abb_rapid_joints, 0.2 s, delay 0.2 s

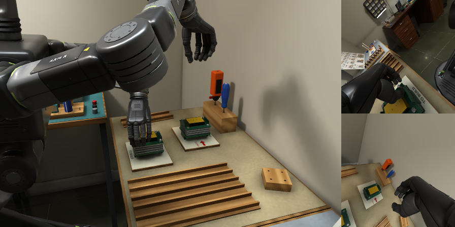R joints 115 33 -80 91 89 -78 31, 529 -79 350, 2 0 -100, 86 51 1, 20, tips 14 30 124, 21 64 125, 4 64 125, -12 65 122, -28 67 109. L joints 85 23 -90 110 93 -53 -22, 334 -73 82, 1 -3 -100, 25 97 -2, 20, tips 15 -29 125, 21 -64 125, 4 -64 125, -13 -65 122, -28 -67 109. Torso joints 256. Base. Camera 234 -823 529, 26 87 -42, 96 -28 0
T_ROB_R: MoveAbsJ [114.5,33.3,-80.0,91.4,88.6,-77.8,30.5], vmax, fine, tool0;
T_ROB_R: g_MoveTo 19.7;
T_ROB_R: Set_thumb [14.5,29.6,124.3];
T_ROB_R: Set_index [21.1,64.3,125.5];
T_ROB_R: Set_middle [4.0,64.3,125.3];
T_ROB_R: Set_ring [-12.5,64.7,121.8];
T_ROB_R: Set_little [-27.8,67.0,108.8];
T_ROB_L: MoveAbsJ [85.2,22.6,-90.4,109.9,93.2,-52.6,-21.8], vmax, fine, tool0;
T_ROB_L: g_MoveTo 20.5;
T_ROB_L: Set_thumb [15.0,-28.8,124.7];
T_ROB_L: Set_index [20.7,-64.1,125.4];
T_ROB_L: Set_middle [4.1,-64.5,125.3];
T_ROB_L: Set_ring [-12.5,-64.9,121.5];
T_ROB_L: Set_little [-27.8,-66.7,109.0];
Set_torso [256.3];
Set_base [0.0,0.0,0.0];

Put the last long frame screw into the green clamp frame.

T_ROB_R: g_MoveTo 19.8;
T_ROB_R: Set_thumb [14.6,29.6,124.4];
T_ROB_R: Set_index [21.0,64.6,125.5];
T_ROB_R: Set_middle [4.1,64.4,125.3];
T_ROB_R: Set_ring [-12.4,64.8,121.7];
T_ROB_R: Set_little [-27.7,67.0,108.7];
T_ROB_L: MoveAbsJ [85.9,22.4,-90.0,109.7,94.1,-53.6,-21.5], vmax, fine, tool0;
T_ROB_L: Set_thumb [14.9,-29.0,124.7];
T_ROB_L: Set_index [20.8,-64.8,126.3];
T_ROB_L: Set_middle [4.2,-64.6,125.2];
T_ROB_L: Set_ring [-12.5,-65.4,121.8];
T_ROB_L: Set_little [-27.7,-66.8,109.0];
Set_base [0.0,-0.1,0.0];
